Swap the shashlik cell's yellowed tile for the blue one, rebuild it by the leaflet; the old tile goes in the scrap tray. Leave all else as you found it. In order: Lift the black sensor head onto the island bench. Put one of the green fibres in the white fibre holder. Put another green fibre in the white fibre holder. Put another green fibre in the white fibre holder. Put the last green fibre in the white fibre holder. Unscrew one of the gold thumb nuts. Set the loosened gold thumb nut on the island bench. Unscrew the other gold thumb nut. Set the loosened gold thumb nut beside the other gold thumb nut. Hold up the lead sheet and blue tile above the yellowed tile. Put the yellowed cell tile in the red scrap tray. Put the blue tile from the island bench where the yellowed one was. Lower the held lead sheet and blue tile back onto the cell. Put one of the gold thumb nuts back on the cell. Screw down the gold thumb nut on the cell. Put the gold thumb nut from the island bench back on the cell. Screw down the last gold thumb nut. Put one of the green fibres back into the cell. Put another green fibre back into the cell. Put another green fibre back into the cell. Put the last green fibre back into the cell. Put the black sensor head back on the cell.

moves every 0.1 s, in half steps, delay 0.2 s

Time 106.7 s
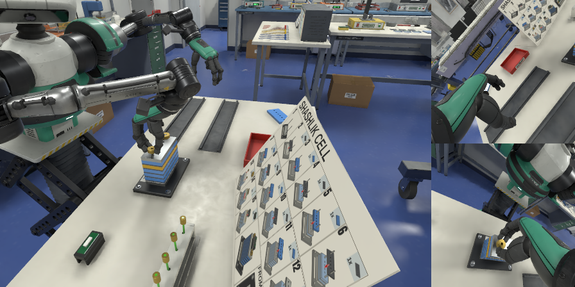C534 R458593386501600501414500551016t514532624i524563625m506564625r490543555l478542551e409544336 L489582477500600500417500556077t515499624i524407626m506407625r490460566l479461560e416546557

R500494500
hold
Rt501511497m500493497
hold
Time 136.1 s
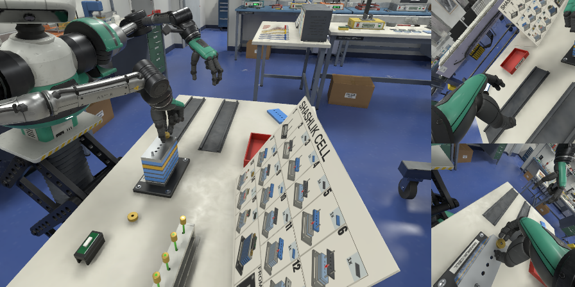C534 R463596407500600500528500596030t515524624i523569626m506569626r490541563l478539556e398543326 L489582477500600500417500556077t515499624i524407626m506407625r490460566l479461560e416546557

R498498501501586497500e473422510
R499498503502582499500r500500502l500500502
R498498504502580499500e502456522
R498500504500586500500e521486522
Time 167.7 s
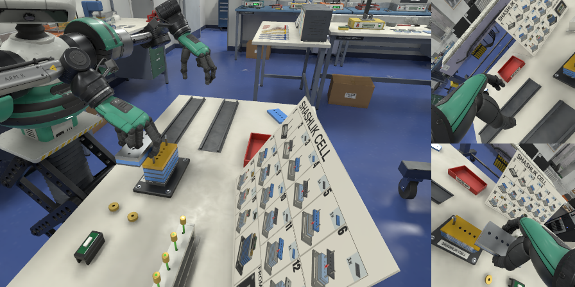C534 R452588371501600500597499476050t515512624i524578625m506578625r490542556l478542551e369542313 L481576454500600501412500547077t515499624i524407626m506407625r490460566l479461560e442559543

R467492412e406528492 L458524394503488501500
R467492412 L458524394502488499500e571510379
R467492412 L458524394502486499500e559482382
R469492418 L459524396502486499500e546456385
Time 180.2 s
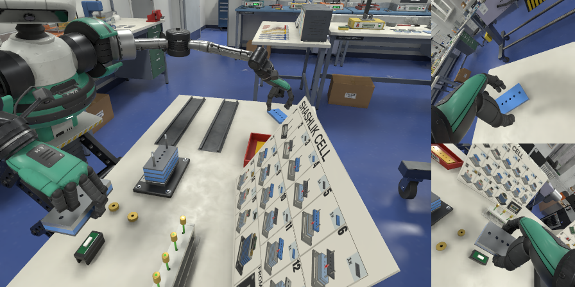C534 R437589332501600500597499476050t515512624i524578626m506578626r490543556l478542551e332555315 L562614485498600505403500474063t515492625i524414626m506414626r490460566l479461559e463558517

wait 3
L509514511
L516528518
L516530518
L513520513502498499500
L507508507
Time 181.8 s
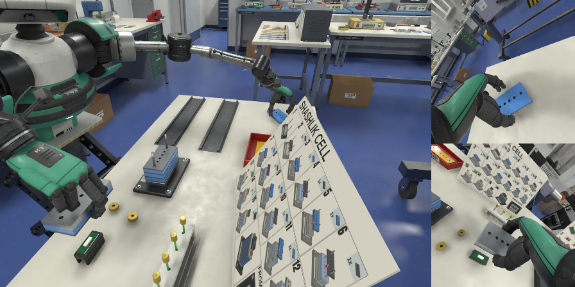C534 R437589332501600500597499476050t515512624i524578626m506578626r490543556l478542551e332555315 L565623489498600506403499474070t515496625i524411626m506411626r490460566l479461559e464562513

L498502501
hold
L500500500
Lt500498500i500502500m500503500
Lt500496500i500504500m500505500
Lt500496500
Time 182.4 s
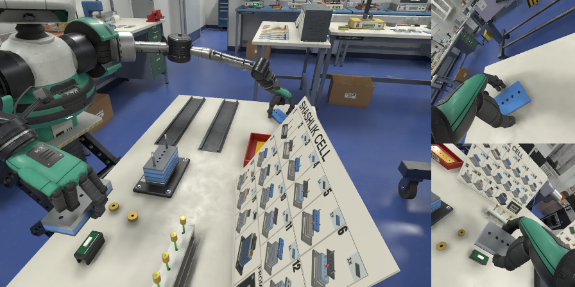C534 R437589332501600500597499476050t515512624i524578626m506578626r490543556l478542551e332555315 L565624489498600506403499474071t515496625i524411626m506411626r490460566l479461559e464562513

Ri498488498m500488497 Lt500496500i500504500m500505500
Lt500496500i500504500m500505500
Lt500496500i500505500m500505500
Lt500496500i500505500m500505500
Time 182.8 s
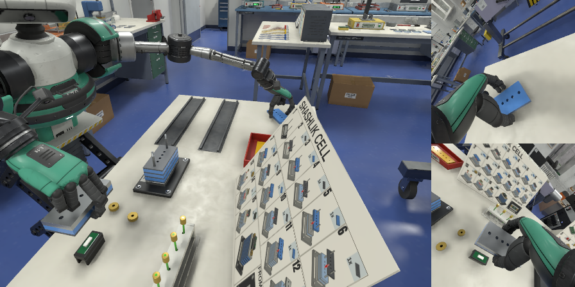C534 R437589332501600500597499476050t515512624i524578625m506578626r490543556l478542551e332555315 L565624488498600506403500474060t515491625i524414625m506417626r490460566l479461559e464562513

Lt500496500i500505500m500505500
Lt500501500i500505500m500501500
Li500505500
Li500505500
Li500505500
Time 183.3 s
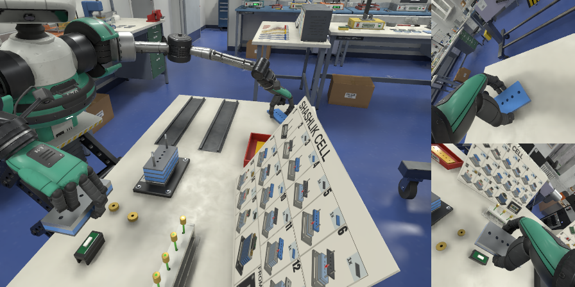C534 R437589332501600500597499476050t515512624i523578625m506578626r490543556l478542551e332555315 L565624488498600506403500474055t515490625i524420626m506420626r490460566l479461559e464562513

Lt500499500i500501500m500501500
Lt500493500i499502500m500504499r500500499
Lt501487499i499505499m500506498r500500497l500500497
Lt501484498i499507499m500507498
L499494503r500500497
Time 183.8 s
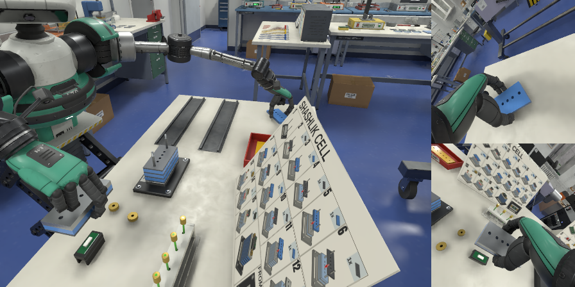C534 R437589332501600500597499476050t515512624i523578625m506578626r490543556l478542551e332555315 L565624488498600505403500474052t515489625i524422625m506422625r490460564l479461558e464562513

L498486501t500485498i499509499m500508498r500500497l501499498
L497468499r500500497l501499498
L492450495500502500500r500500497l501499498
L479432485500504500500r500500497l500500498e491468524
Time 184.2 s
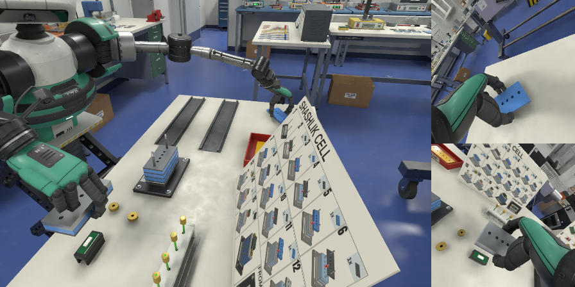C534 R437589332501600500597499476050t515512624i523578625m506578626r490543556l478542551e332555315 L565621489498600506403499474051t515488624i523422625m506422625r490460561l479460555e464561514

L464424473500508500500e488464533
L455420464500510500500i500508499r500499497l500500498e484466536
L449422463500510500500
L447426460498510501500
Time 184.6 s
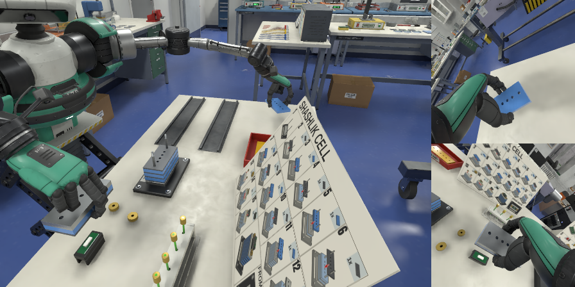C534 R437589332500600500597500476050t515512624i523578625m506578626r490543556l478542551e332555315 L559607484499600506402500478051t515488624i524422625m506422625r490460558l479460553e461555520

L441434457499510503500t501485499r499499499l500499499
L435446451501512502500
L429456445501512502500
L425470443499510503500m499508499r500498499
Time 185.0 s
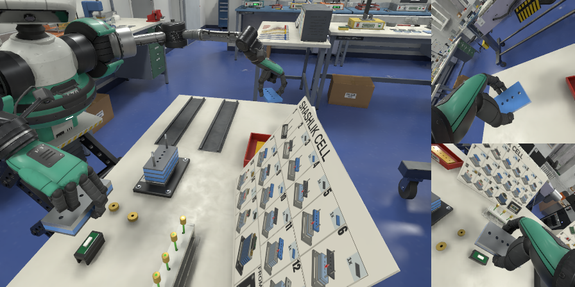C534 R437589332501600500597499476050t515512624i523578625m506578626r490543556l478542551e332555315 L547593475500600506401500486051t515489624i524422625m507422625r490459557l478459552e458551525

L423482439499510503500
L421490441498510501500e496490505
L421494441500512500500
L420494439501512502500
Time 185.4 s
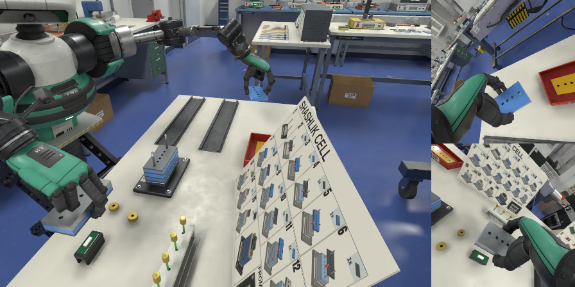C534 R437589332501600500597499476050t515512624i523578625m506578626r490543556l478542551e332555315 L532589463500600506400500493051t515489625i524422625m506422625r490457556l478458551e456549528

L420496439499510503500
L422494438499510503500
L421494441499510503500
L421492441501510502500e512490478
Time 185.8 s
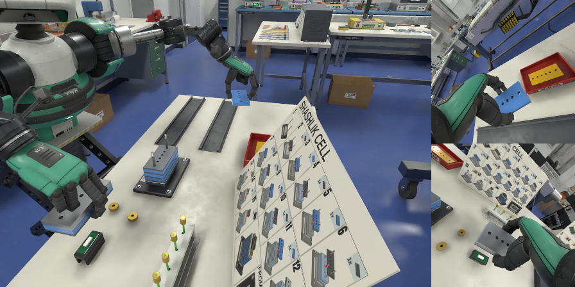C534 R437589332501600500597499476050t515512624i523578625m506578626r490543556l478542551e332555315 L516587450500600506400500500051t515489625i524422625m506422625r490457556l478458551e457549527

L421492441500510500500e513486476
L421492441500510500500e516488469
L421494441499510503500e517488463
L423494439499510503500e519488458
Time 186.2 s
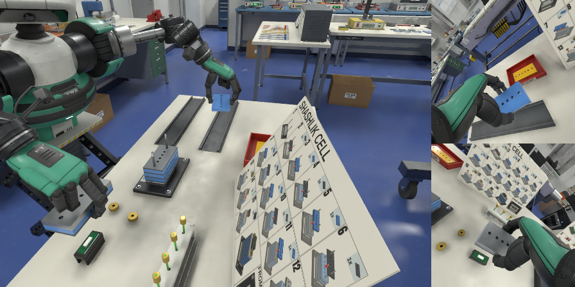C534 R437589332501600500597499476050t515512624i523578625m506578626r490543556l478542551e332555315 L499586438501600506400501507051t515489625i524423625m506422625r490457556l478458551e460546522

L424492441500512500500t502484498e518488453
L421494441500512500500e520490448
L421494441501510502500e519486444
L422492442501510502500e517484436
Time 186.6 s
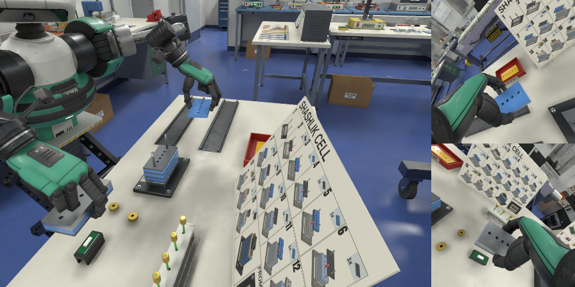C534 R437589332501600500597499476050t515512624i523578625m506578626r490543556l478542551e332554315 L481585424501600505401500516051t516489624i524422625m506422625r490457556l478458551e464544513

L425492443500510500500e514484435
L432498450500508500500e511488437
L443504457500508500500
L462520472
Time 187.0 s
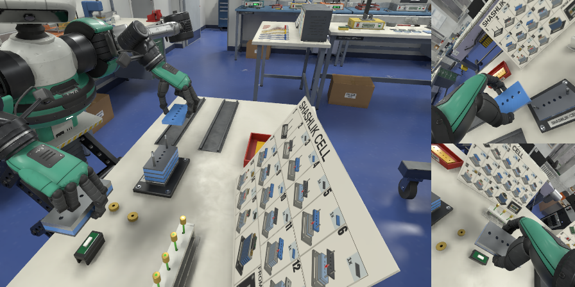C534 R437589331500600500597499476050t515512624i523578625m506578626r490543556l478542551e332555315 L468584413502600506402500522051t516489624i524422625m506422625r490457556l478458551e467541499

L480532487
L493532497
L498522501
hold
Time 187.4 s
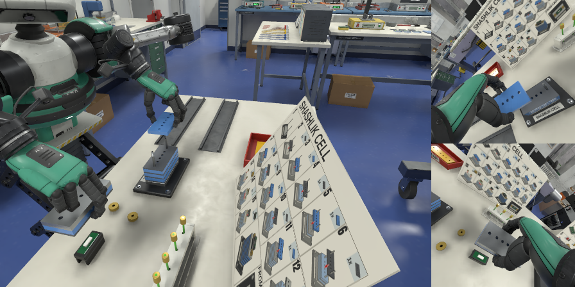C534 R437589332501600500597499476050t515512624i523578625m506578626r490543556l478542551e332555315 L463589409502600506403500524051t516489624i524422625m506422625r490457556l478458551e468543494

L500502500
hold
hold
Lt500484498i499508499m500507498
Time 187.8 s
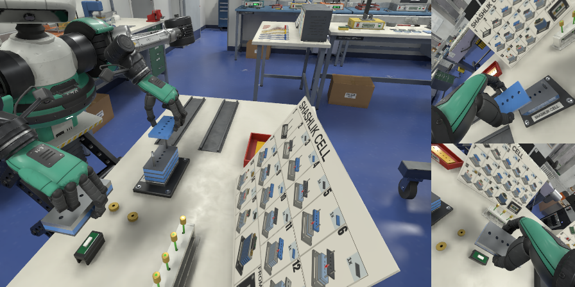C534 R437589332501600500597499476050t515512624i523578625m506578626r490543556l478542551e332555315 L463591409502600506403500524051t516489624i524422625m506422625r490457556l478458551e468544494

L499498503
hold
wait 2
L495500480
L489502460500502500500
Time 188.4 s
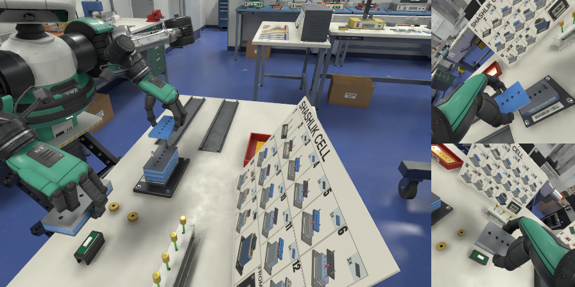C534 R437589332501600500597499476050t515512624i523578625m506578626r490543556l478542551e332555315 L463591409502600506403500524051t515489624i524422625m506422625r490457556l478458551e468544494

L488502446
L487502445500502500500e498494443
L488506458
L491510475
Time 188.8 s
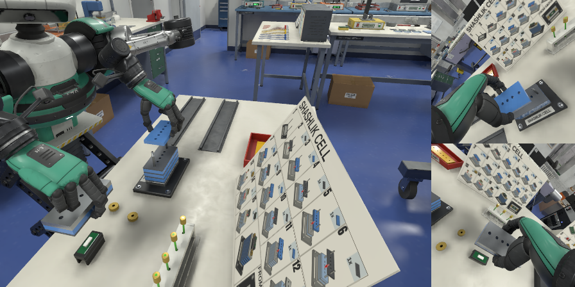C534 R437589331501600500597499476050t515512624i523578625m506578626r490543556l478542551e332555315 L461591399501600506403500525051t515488624i524422625m506422625r490457556l478458551e468543483

L496512490
L499512498
Rt501523496i500488498 L501512502
L500510500
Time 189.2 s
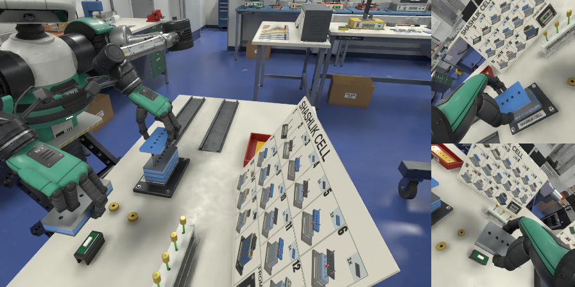C534 R437589332501600500597499476050t515512624i523578625m506578626r490543556l478542551e332555315 L460594396502600506403500525051t515488624i524422625m506422625r490457556l478458551e468544479

L498506501
hold
hold
hold
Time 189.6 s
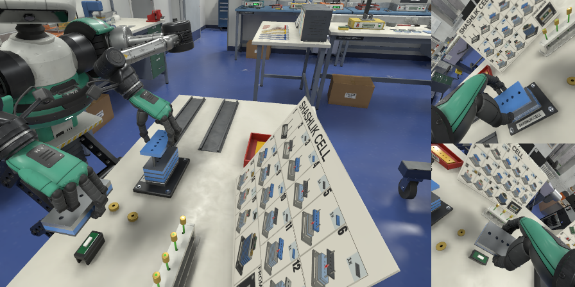C534 R437589332501600500597499476050t515512624i525578625m506578626r490543556l478542551e332555315 L460596396502600506403500525051t515489624i524422625m506422625r490457556l478458551e468545479

L501504502
L501510502
L499514503498500501500
L499512503
hold
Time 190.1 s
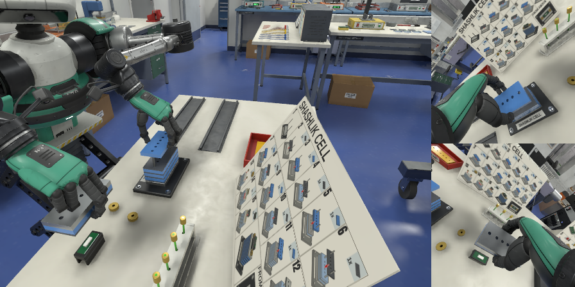C534 R437589331501600500597499476050t515512624i525578625m506578626r490543556l478542551e332555315 L460597396502600506403500525051t515489624i524422625m506422625r490457556l478458551e468546480

hold
hold
L500504500500500500500
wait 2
L499502503
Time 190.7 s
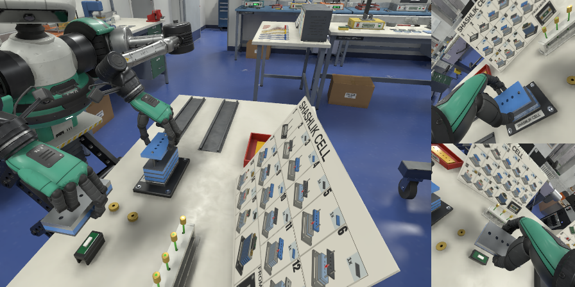C534 R437589332501600500597499476050t515512624i525578625m506578626r490543556l478542551e332555315 L460598396501600504403500525051t515489624i524423625m506423625r490457556l478458551e468546480

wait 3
L498500501
L500498500
hold
L499498498
hold
hold
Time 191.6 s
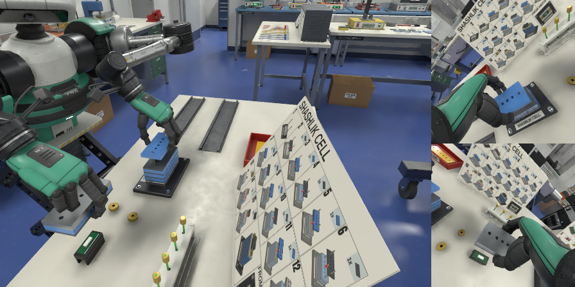C534 R437589332501600500597499476050t515512624i525578625m506578626r490543556l478542551e332555315 L460598396501600505403500525051t515489624i524423625m506423625r490457556l478458551e468546480

L500498504
Rt502523496 L500498507
L500500507
L500500504500498500500t499484498m500506499
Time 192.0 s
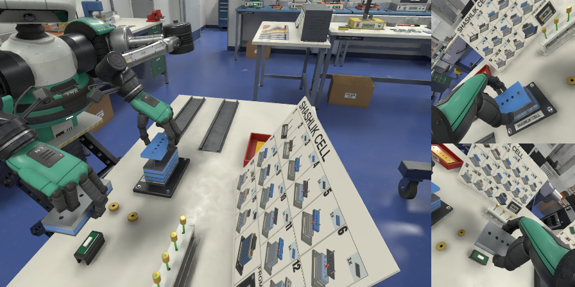C534 R437589331501600500597499476050t515512624i525578625m506578626r490543556l478542551e332555315 L460598396501600505403500525051t515489624i524423625m506423625r490457556l478458551e468546480

L501500502
L502500499
hold
hold
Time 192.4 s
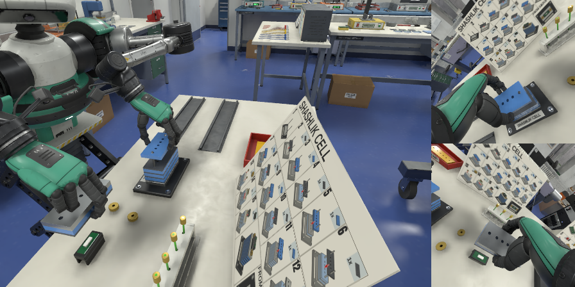C534 R437589331501600500597499476050t515512624i525578625m506578626r490543556l478542551e332555315 L460598396501600505403500525051t515489624i524423625m506422625r490457556l478458551e468546480

L498500501
L495500503
hold
hold
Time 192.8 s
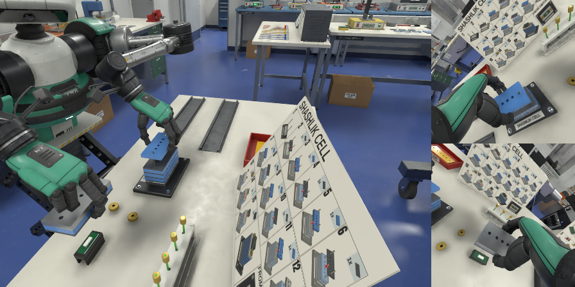C534 R437589331501600500597499476050t515512624i525578625m506578626r490543556l478542551e332555315 L460598396501600505403500524051t515489624i524422625m506422625r490457556l478458551e468547480

hold
L501498502
L503500501
L501502502
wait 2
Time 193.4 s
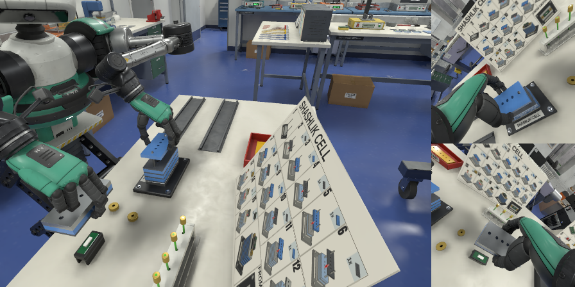C534 R437589331501600500597499476050t515512624i525578625m506578626r490543556l478542551e332555315 L460598396501600505403500524051t515488624i524422625m506422625r490457556l478458551e468547480

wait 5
L501512502
Rt503523496 L501526502e501504502
L499532503
L498528501
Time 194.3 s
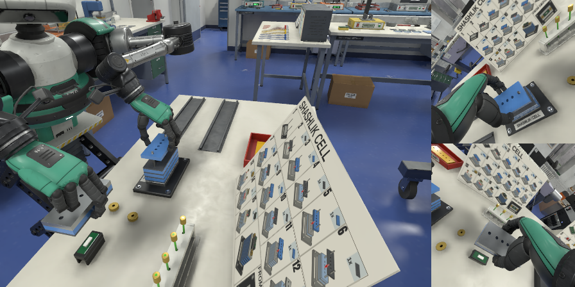C534 R437589331501600500597499476050t515512624i525578625m506578626r490543556l478542551e332555315 L460600396501600505403500525051t515488624i524422625m506422625r490457556l478458551e468548480

L498522501
L501512502
hold
Lt501485499m500507499
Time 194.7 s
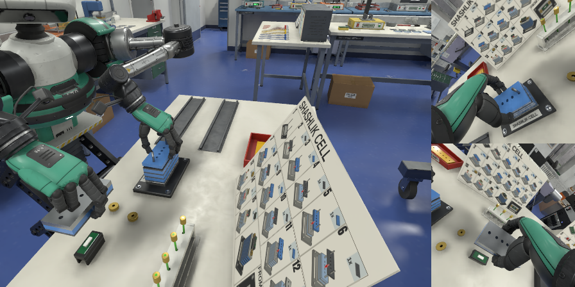C534 R437589331501600500597499476050t517512624i525578625m506578626r490543556l478542551e332555315 L460605396501600505403500525051t514488624i524422625m506422625r490457556l478458551e468549479

hold
hold
Rt500523496 Lt500492499i500504499m500504499
Lt499500500i500499500m500499500
Lt500501500
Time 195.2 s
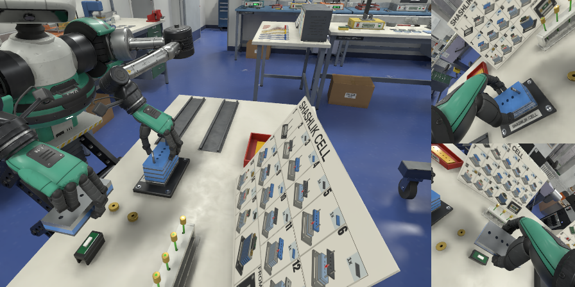C534 R437589332501600500597499476050t516512624i525578625m506578626r490543556l478542551e332555315 L460606396501600505403500524052t515489624i524422625m507422626r490457556l478458551e468549479

Lt500501500i500498500m500498500
Lt500501500i500498500m500498500
L498500501t500502500i500497500m500497500
Lt500507500i500491500m500491500r500501504l500501502
Lt500510500i500488500m500488500l500502505
Lt500506500r500502507l500501504
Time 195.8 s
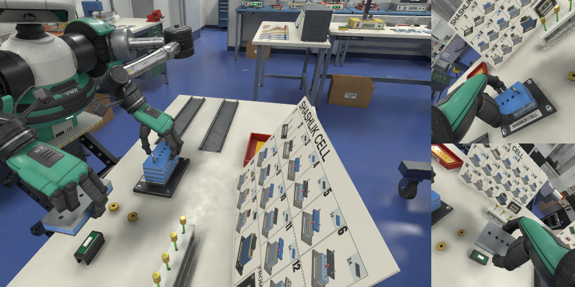C534 R437589332501600500597499476050t516512624i525578625m506578626r490543556l478542551e332555315 L460606396501600505403500524058t515492624i524419625m507419626r490457556l478459551e468549479

hold
Lr500499503l500500502
Lr500500502
Lr500500502
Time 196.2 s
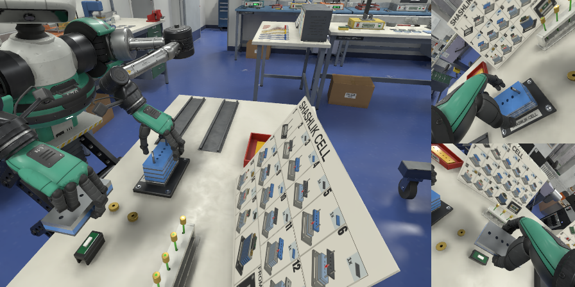C534 R437589332501600500597499476050t516512624i525578625m506578626r490543556l478542551e332555315 L460606396501600505403500525077t515499624i524408625m507408626r490459563l478460556e468549479

Lr500501502l501500502
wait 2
L500486500l500501501
L500466500
L501440506
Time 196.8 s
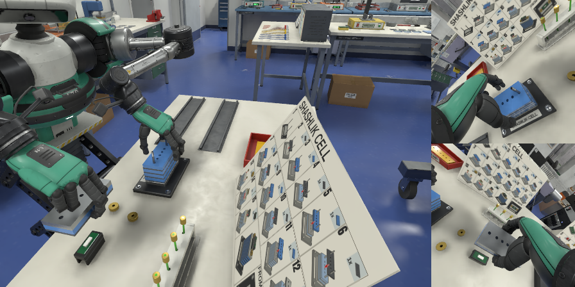C534 R437589332501600500597499476050t516512624i525578625m506578626r490543556l478542551e332555315 L460606396501600505403500525077t515499624i524408625m507407626r490459566l479460559e468549479

L505418516500502500500
R504496514 L512420539500506500500e498464550
R513496537 L525444571498510501500e496478589
R524496563 L534470597498512501500e491496618
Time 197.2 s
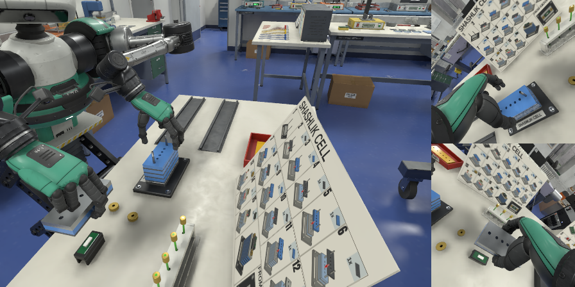C534 R437589332501600500597499476050t516512624i525578625m506578626r490543556l478542551e332554314 L461593398501600504403500525077t515499624i524407625m507407626r490460566l478461559e468543484

R534494585501500502500 L537482606498512501500e480506632
R537494595 L538486604498512501500
R538496596 L537486602498512501500
R537498595 L535488603498512501500
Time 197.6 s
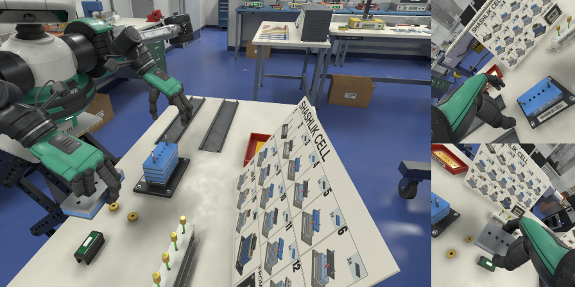C534 R443589345500600501597500476050t515512624i525578625m506578626r490543556l478542551e345550312 L468586417501600503406500533077t515499624i524407625m507407626r490460566l478461559e464544511

R538496596501500502500e607466507 L535488603500512500500
R536496593e604464513 L536486605500512500500
R534496585e592466523 L538486604498512501500
R527500570 L537488602498512501500
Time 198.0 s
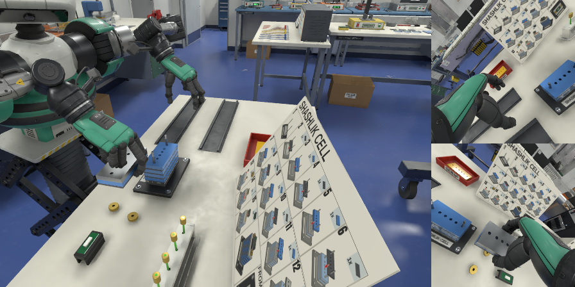C534 R451589365499600501597501476050t515512624i525578625m506578626r490543556l478542551e367543313 L475584438501600503409500542077t515499624i524407625m507407626r490460566l478461559e450548536

R521502557 L536486600498512501500
R516504542 L534484594498512501500
R510506527 L529488585500512500500
R504504514 L526490573500510500500
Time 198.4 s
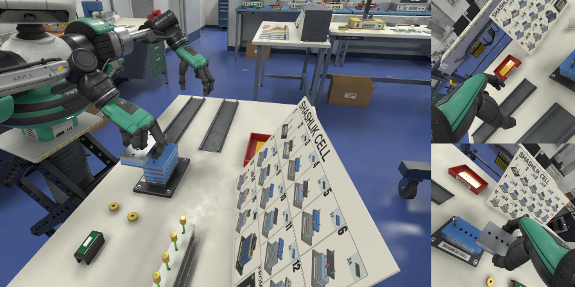C534 R456590380499600501597501476050t515512624i525578625m506578626r490543556l478542551e381540317 L483581459500600501413499549077t515499624i524407625m507407626r490460566l478461559e431552551

L522492562500506500500
L517498546500504500500
R500496500501500502500 L511504529500504500500
L504508514
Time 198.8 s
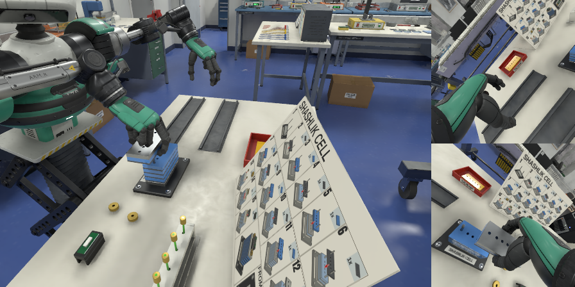C534 R457591382499600501597501476050t515512624i525578625m506578626r490543556l478542551e383540318 L488580474500600501416499555077t515499624i524407625m507407626r490460566l478461559e421554556

L501510506
L498508501
hold
hold
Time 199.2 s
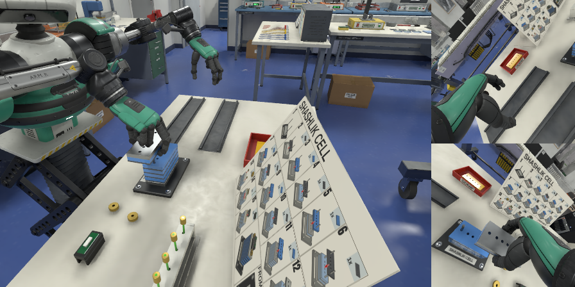C534 R458591383498600502597502476050t515512624i525578625m506578626r490543556l478542551e383540318 L490582477499600501417499556077t515499624i524407625m507407626r490460566l478461559e420554556

hold
R504498521
R509500541499500498500
R513500555e552484531 L501500502
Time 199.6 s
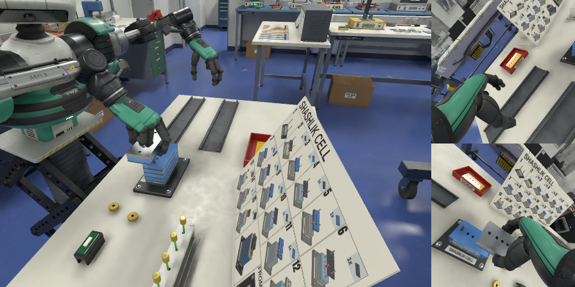C534 R458591384498600502597502476050t515512624i525578625m506578626r490543556l478542551e384540319 L489582476499600501417499556077t515499624i524407625m507407626r490460566l478461559e420554556

R514500557e554484535
R511504545e541492529
R505510527e528498518
R502508511499500498500e511504507
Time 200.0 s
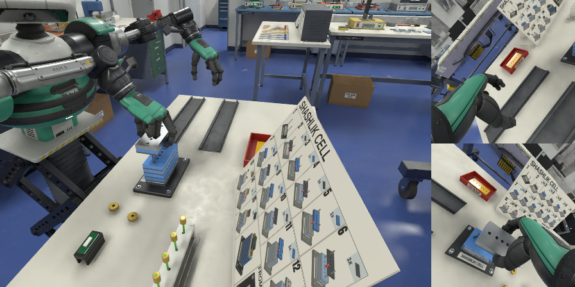C534 R461593395498600501597502476050t515512624i525578625m506578626r490543556l478542551e395537325 L490582477499600501417499556077t515499624i524407625m507407626r490460566l478461559e420554556

R499510503e507506503
R498506501e501500502
R498510501 Le503506501
hold
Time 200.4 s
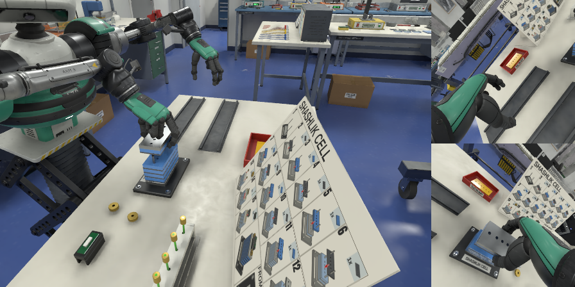C534 R461596396499600501597501476050t515512624i525578625m506578626r490543556l478542551e397538326 L489582477499600501417499556077t515499624i524407625m507407626r490460566l478461559e420553556

hold
hold
hold
R497502499
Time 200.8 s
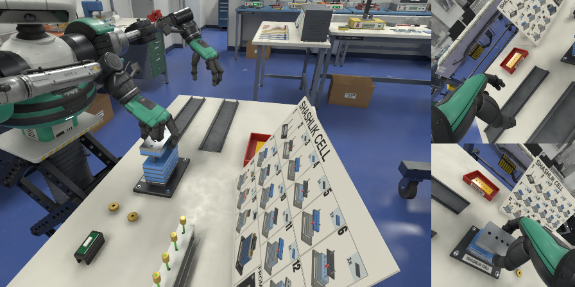C534 R461596396499600501597501476050t515512624i525578625m506578626r490543556l478542551e397539326 L490582477499600501417499556077t515499624i524407625m507407626r490460566l478461559e420554556

R498508501
R498510501
R498508501
hold
